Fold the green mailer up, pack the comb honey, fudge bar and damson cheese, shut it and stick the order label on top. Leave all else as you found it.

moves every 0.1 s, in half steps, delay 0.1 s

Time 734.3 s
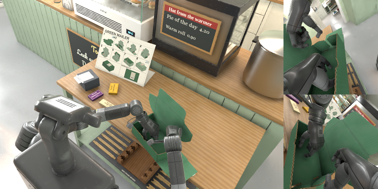C544 R548749425518596519501480598027t516516607i516573608m506543573r490540565l478539559e548741323 L522770438501600500410501545022t515479624i515428625m506456574r490460566l479461560e427730436

R522484472497464516500
R522484472497464516500
R522482472497464516500 Li500493501
R522482474497466516500 Lt497501501
R517488479498472512500
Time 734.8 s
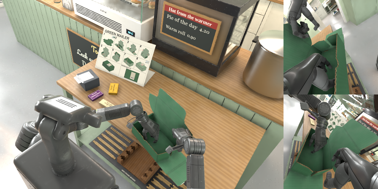C544 R553745417499598520472481594023t517521606i516573608m506543574r490540566l478539560e557733315 L522770438501600500410501545022t515479624i515428625m506456574r490460566l479461560e427730436

hold
Lt496501500
hold
R500500502 Li499495500
Lt496500500
hold
R501502504
hold
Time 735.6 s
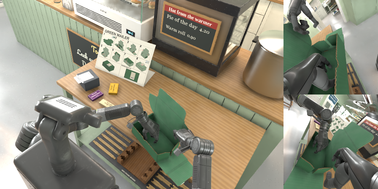C544 R554744415494598519465480591023t517521606i516573608m506543574r490540566l478539560e559731315 L522770438500600500410500544023t515479625i515426625m506456574r490460566l479461560e427730436

R501502504 Li499497501
hold
Rl501500500
Lt497499500i500497500
hold
Rt500498504i499503505
Rt502490513i498513514 Li500498500
Rt500479517i498525515 Lt497499499
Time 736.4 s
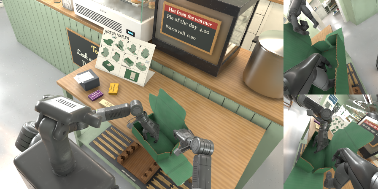C544 R554744415494598519465480591023t517520607i516574610m506543574r490540566l479539560e559731315 L522770438500600500410500544023t515479625i515426625m506456574r490460566l479461560e427730436

Rt499472511i500527508
Rt498478504i501516502 Li500499500
Ri501506499 Lt497498500
Rt499496499 Li500499501
hold
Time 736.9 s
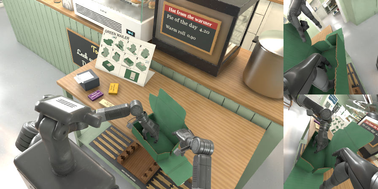C544 R554744415494598519465480592070t516489623i515604624m506543574r490540566l479539560e559731315 L522771438501600500410501544024t515480624i515426625m506456574r490460566l479461560e427731436

Lt497497501
hold
hold
Li501500500
Li500501500
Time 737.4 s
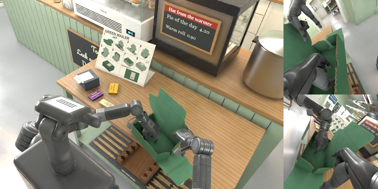C544 R554744415494598519465480592069t516488623i515601625m506543574r490540566l479539560e559731315 L522770438500600500410500544023t515479625i515426626m506456574r490460566l479461560e427730436

Lt496497499
hold
hold
hold
Li500501500
Lt497496500
Lt497495500
hold
hold
Lt497495499i501502500
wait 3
Li500503500
hold
Lt496494500
hold
hold
Lt497494499
hold
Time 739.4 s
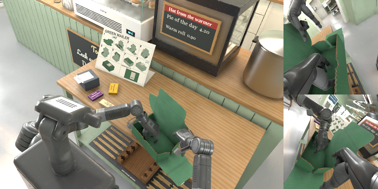C544 R554744415494598519465480592069t516488623i515601625m506543574r490540566l479539560e559731315 L522770438500600500410500544023t515479625i515427626m506456574r490460566l479461560e427730436

Li501504500
Lt497493499
Li501504499
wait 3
Lt497494499
Li500501500
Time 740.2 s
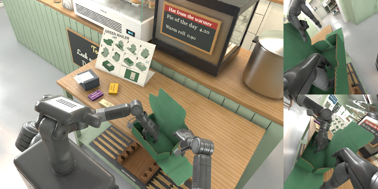C544 R554744415494598519465480592069t516488623i515601625m506543574r490540566l479539560e559731315 L522771438500600500410500544021t515479624i516429625m506456574r490460566l479461560e427730436

hold
Li499500501
hold
Li499499501
L496524501
R501506476500502498500 Li500498500
R499518434505504497500 Li499497500
R500528402507506495500 Li499497500
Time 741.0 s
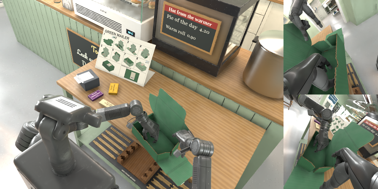C544 R554745412495598519465480592069t516488623i515601625m506543574r490540566l479539560e559731313 L522771438501600500411501545020t514478624i515430625m506456574r490460566l479461560e427731436

R499528394509508496500 Lt498495500i499497501
R499530394507508495500
R497530395507508495500 Lt499496500i500496501
R500534402509508494500
R504540411513510495500e465448370 Li499495501
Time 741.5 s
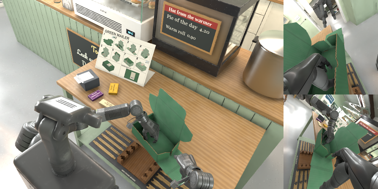C544 R554752385501596527471474592070t516488623i515601625m506543574r490540566l479539560e555730280 L522770438501600500410501545020t514478624i515430625m506456574r490460566l479461560e427730436

R509552418517510497500 Lt499496500
R513564427523512497500 Li499494501
R517574436529516498500 Lt500497500
R522580441529518496500e386548446
R525584446529518496500e355590479 Li499493500
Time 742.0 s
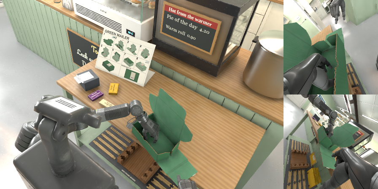C544 R557766366508588546480456588070t516488623i515602625m506543574r490540566l479539560e541722252 L522770438501600500410501545019t514477624i515429625m506456574r490460566l479461560e427730436

R521592457533514497500e341614519 Lt501498500i500493500
R513592478533510499500e364608554 Li500493500
R504578511529504500500 Lt501499500
R498554538518500500500
R497526556508500500500 Li499496501
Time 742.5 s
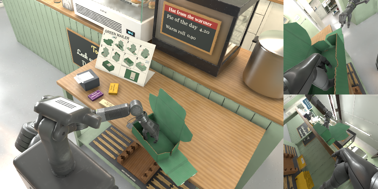C544 R561787361514573567488434574070t516488623i515602625m506543574r490540566l479539560e508746258 L522771438500600501410500545021t515477624i515426625m506456574r490460566l479461560e427730436

R497506556 Lt501500500
R499498536 Li499497501
hold
L496524501500500502500
hold
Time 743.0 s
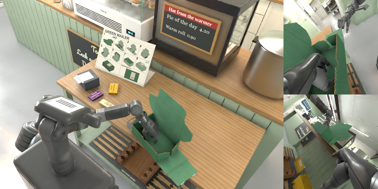C544 R560788369514571569488433573070t516488623i515602625m506543574r490540566l479539560e508751266 L522770438501600500411501545022t515479624i515427625m506456574r490460566l479461560e427731436

hold
hold
hold
Lt501500501
Li499497501
hold
hold
hold
hold
hold
Lt502500500i499496500
hold
hold
Li499497500
hold
hold
hold
Lt502501501
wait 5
Li499498501
hold
hold
hold
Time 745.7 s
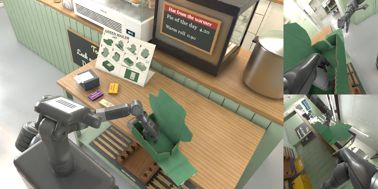C544 R560788369514571569488433573070t516488623i515602625m506543574r490540566l479539560e508751266 L522770438501600500411500545022t515479625i515428626m506456574r490460566l479461560e427730436

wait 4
Li499497500
Lt503501500
R500496502
R502482502
R501466506
R499458516502496500500 Li500497500
R492460527504494501500i500503499
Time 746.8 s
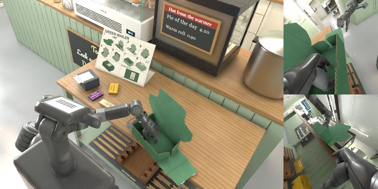C544 R560785369514571568488433573070t516488623i515603625m506543574r490540566l479539560e509750264 L522770438501600500411501545022t515479624i515428625m506456574r490460566l479461560e427731436

R490464541506492501500i500504499e527498508
R484470550504490503500e532500515
R479476555502490502500i500503499e533502519
R473480554499490506500 Lt502501501i499498501
R474476546494492507500i501502499
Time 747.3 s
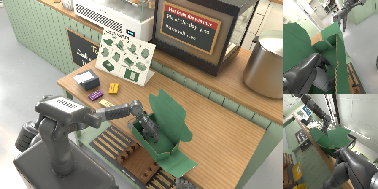C544 R556777379508569572484430570072t516488623i515606624m506543574r490540566l479539560e516750266 L522771438501600501411500545022t515479624i515427625m506456574r490460566l479461560e427730436

R478468538488492508500
R479462531484490509500
R482456527480488510500i501507498
R484450529478484508500i501508497
R487446532478480506500i501508497
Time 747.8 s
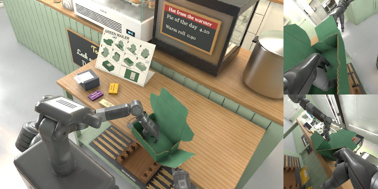C544 R550769387497577564483437575070t516488623i515602625m506543574r490540566l479539560e533743267 L522770438501600501411500545022t515479624i515428625m506456574r490460566l479461560e427731436

R490448537483476505500i501508497
R492454539487474503500
R492460541491476502500i500507497
R492466537494480501500 Lt502500500
R495480525496486499500
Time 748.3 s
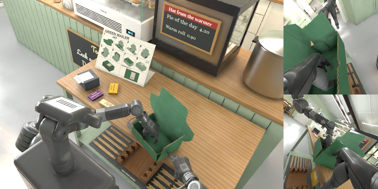C544 R547757395483585550469447579072t516488623i516607623m506543574r490540566l479539560e549736279 L522770438501600500411500545022t515479624i515428625m506456574r490460566l479461560e427731436

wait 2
Ri500504498
hold
Lt502499501
Ri500504498
R499500506
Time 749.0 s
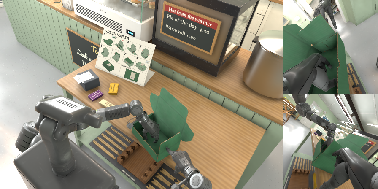C544 R546755398480586548464448578072t516488623i515606623m506543574r490540566l479539560e552736283 L522770438501600500411501545022t515479624i515428625m506456574r490460566l479461560e427731436

Ri500504498
Ri500504498
Ri500504498
hold
Ri500504498
Ri500504498
hold
Ri500504498 Lt501500500
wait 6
Ri500505497
Ri500506497
Ri500506497 Li499497500
Ri500506497
hold
Ri500507496 Li499498500
hold
hold
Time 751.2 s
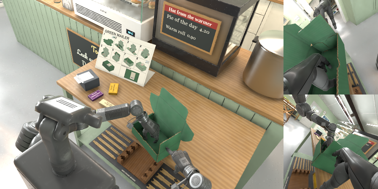C544 R546755398480586548464448578072t516488623i515606623m506543574r490540566l479539560e552736284 L522770438501600500411500545022t515479624i515427625m506456574r490460566l479461560e427731436

hold
hold
hold
hold
Li500498501
hold
hold
Ri501506497
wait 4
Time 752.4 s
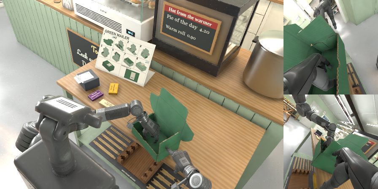C544 R546755398480586548464448578073t515488623i515608623m506543574r490540566l479539560e552736284 L522770438501600500411501545022t515479624i515428625m506456574r490460566l479461560e427731436

Ri500506497
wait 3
Li499498500
Ri500505497
L493522503492496500500
L494520507482488498500
R498498512493496496500 L494518509474482497500
R496494528483488492500 L494518509472482496500i500501500
R494490538474484489500 L494516509472482496500
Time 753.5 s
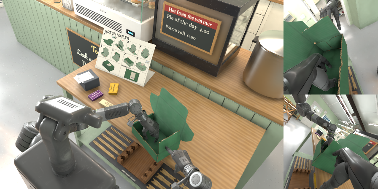C544 R546755399481587545461451578073t515488623i515608623m506543574r490540566l479539560e552735284 L522770439502599489407506537022t514478624i514426625m506456574r490460566l479461560e426731435

R492488539468486485500 L496516509472482496500
R491490535467490483500 L496516507476486495500t502501501
R490492531467492483500 L496518501486492497500
R490496529467492483500
R490498527467492481500
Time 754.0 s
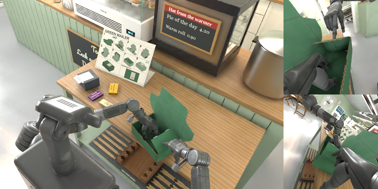C544 R544752406489598519448478583072t515488623i515607623m506543574r490540566l479539560e560730303 L522770441507596474404514525021t516477624i515427625m506456574r490460566l479461560e425733434

R493500523467494481500 Lt500503501
R494500519467494481500
R496502518467494481500 Lt500504501
R497502516468496479500
R495504515468496479500
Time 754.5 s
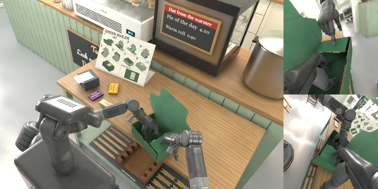C544 R543752410505599491442510581073t515488623i515608623m506543574r490540566l479539560e563723321 L522770441507596474404514525021t516477624i515427625m506456574r490460566l479461560e425733434

R494506517469496479500 Lt500505501
R497506514477498485500i500504498
R499502506487500491500
Ri500503498 Lt499506501
R500502498
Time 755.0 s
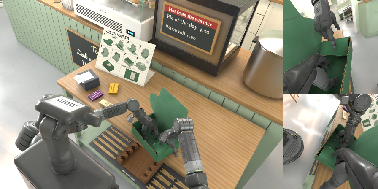C544 R543753413518595473443532576073t515488623i516609623m506543574r490540566l479539560e561718335 L522770441507596474404514525021t516477624i515427625m506456574r490460566l479461560e425733434

hold
Lt499506501
Ri500502498
Lt499507501
hold
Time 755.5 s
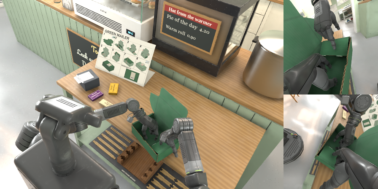C544 R543753413518595473443532576073t515488623i516608623m506543574r490540566l479539560e561718336 L522770441507596474404514525021t516478624i515427625m506456574r490460566l479461560e425733434

hold
Lt499507501
Ri499502498
Lt499508501
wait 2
Lt498508501
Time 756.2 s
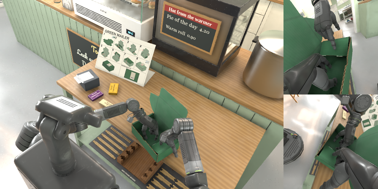C544 R543753413518595473443532576073t515488623i515608623m506543574r490540566l479539560e561718335 L522770441507596474404514525022t515478624i515427625m506456574r490460566l479461560e425733434

hold
hold
hold
Lt498509501
hold
Ri500502499
hold
hold
hold
hold
hold
hold
hold
Ri500501499
hold
hold
hold
hold
hold
Ri499502498
hold
hold
hold
hold
hold
hold
Ri500503498
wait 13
Ri500498501m500500501
Ri501498501m500501508r500499503
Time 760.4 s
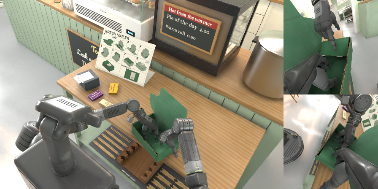C544 R543753413518595473443532576073t515488623i515608623m506543574r490540566l479539560e561718335 L522770441507596474404514525022t515479624i515427625m506456574r490460566l479461560e425733434

Ri503498501m499510530r500497518l501497509
Ri504498501m498538546r497518546l499505533
Ri504498501m498559539r496556551l495535547
Rm499551518r497561534l491564531
Ri502498501m500531506r500546508l493554509
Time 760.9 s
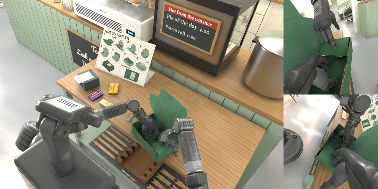C544 R543752413518595474443531576092t515488623i520607624m504584623r487574621l475557605e561718335 L522769441507596474404514525022t515479624i515427625m506456574r490460566l479461560e425733434

Rm500517499r501519498l498531493
Rm500511499r501509498l500511495 Lt499509501
Rm500510499
Rm500504500
Rm500500501
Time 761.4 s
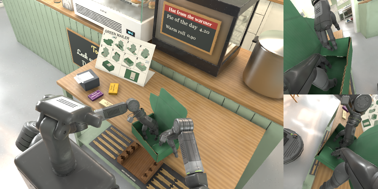C544 R543753413518595473443532576096t515488623i521606624m504614624r488607622l471604602e561718335 L523770441507596474404514525022t515479624i515427625m506456574r490460566l479461560e425733434

Rm500495501
Rm500494501 Lt499508501
Rm500493501
Ri501500500m500493501
Rm500493501
Rm500493501
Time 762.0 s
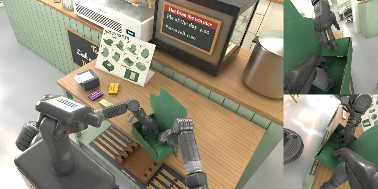C544 R543753413518595473443532576096t515488623i521606624m504610625r488607622l471604602e561718335 L523770441507596474404514525022t515479624i515427625m506456574r490460566l479461560e425733434

hold
Rm500494501
Ri499500500m500494501
R502502498500500500500m500494501
R505508497509496506500m500494501
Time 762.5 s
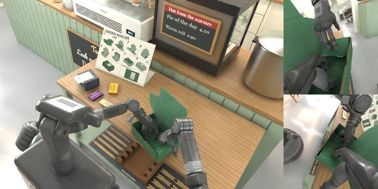C544 R543753413518595473443532576096t515488623i521606624m504607625r488607622l471604602e561718335 L523770441507596474404514525022t515479624i515427625m506456574r490460566l479461560e425733434

R509518494520492514500
R514524491525492519500 Lt498508501
R514526491527492520500
R514526493529490520500
R514524493527490520500m499498501
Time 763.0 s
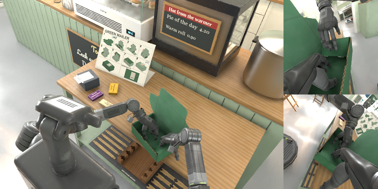C544 R545758412505600492435509576096t515488623i521606624m504604625r488607622l471604602e562723326 L522770441507596474404514525022t515479624i515427625m506456574r490460566l479461560e425733434

R511518494518494514500
Rm499499501
hold
Ri501499500m500499501
hold
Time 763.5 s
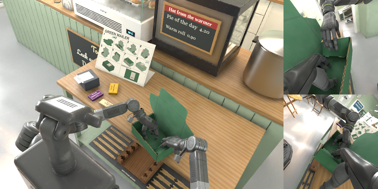C544 R546761412497600503432496573096t515488623i521606624m504605626r488607622l471604602e561727319 L522770441507596474404514525022t515479624i515427625m506456574r490460566l479461560e425733434

hold
Rt500502501
Rt503519502m500499500
Rt504529503
Rt503533502
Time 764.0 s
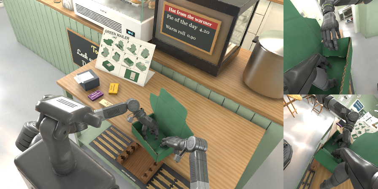C544 R546761412497600503432496574092t517499625i522607624m504606626r488607622l471604602e561727319 L522770441507596474404514525022t515479624i515427625m506456574r490460566l479461560e425733434

Rt503532498 Lt499507501
Rt503530495
Rt504528493
Rt503519494
hold
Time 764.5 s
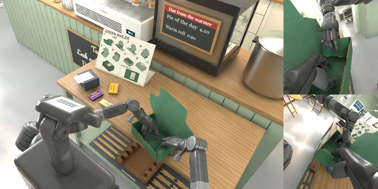C544 R546761412497600503432496574044t522547621i522607623m504606625r488607622l471604602e561727319 L522770441507596474404514525022t515479624i515427625m506456574r490460566l479461560e425733434

hold
R500510502
R499518504
R497524504
R498524502498500498500
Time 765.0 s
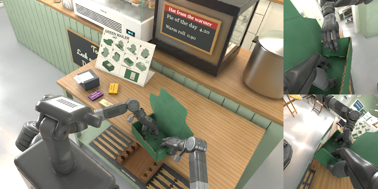C544 R546763412497600503432496574038t524554618i522607624m504606625r488607622l471604602e560728320 L522770441507596474404514525022t515479624i515427625m506456574r490460566l479461560e425733434

R500524502m500498501
R500520502496500497500 Lt499507501
R500514502t499502498
Rt497501498
Rt496500498
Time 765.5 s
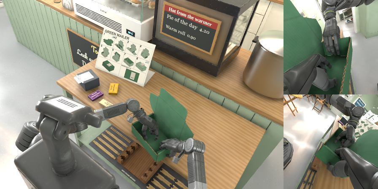C544 R546767412498600502432498574037t523554618i522607624m504606626r488607622l471604602e559729320 L522770441507596474404514525022t515479624i515427625m506456574r490460566l479461560e425733434

Rt496501498
Rt497504496
Rt499507495i500492502m500488501r499492501
Rt499510495r499485503
Rt500511495r498485503
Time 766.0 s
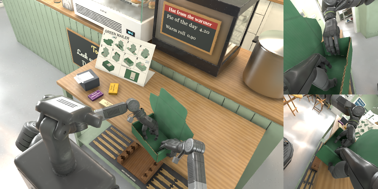C544 R546768412498600501432498574032t519555615i522603625m504601627r487602622l471604602e559729320 L523770441507596474404514525022t515479624i515427625m506456574r490460566l479461560e425733434

Rt500512496i500497501m500494500r499485501 Lt500507501
R497496504t500511497i500497500r500485500
Rt500509498m500496500r500485500
Rt500508497m500496500r500485500 Lt500506501
Rt501507496m500494500r500485500
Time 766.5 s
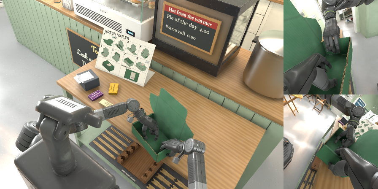C544 R546767412498600501432498573024t519557618i522597625m504594627r485590624l471604602e559729320 L523770440507596474404514525022t515479624i515427625m506456574r490460566l479461560e425733434

hold
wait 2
Rt496481506i499497500m500503498r502507498l501498501
Ri499495500r502512497l501497502
Ri500495500
Rt499498500m500498500r501504498l500496502
